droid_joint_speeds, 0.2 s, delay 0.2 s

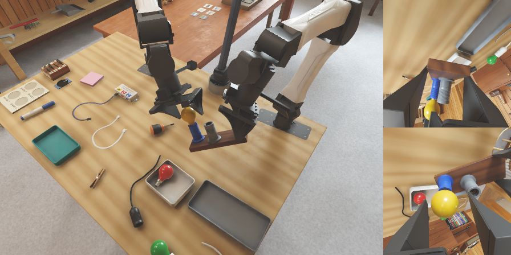R joints 45 28 59 65 77 33, 341 74 187, 16 49 -86, -31 85 43, 72. L joints 22 -22 116 58 86 -51, 310 223 162, 41 -24 -88, 89 33 33, 63. Camera 733 351 696, -53 -37 -77, -54 84 -3

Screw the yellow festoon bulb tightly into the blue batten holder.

[0.21, -0.04, 0.06, -0.02, 0.10, -2.05, 0.04, 0.00, 0.00, 0.00, 0.00, 0.00, 0.00, 0.29]
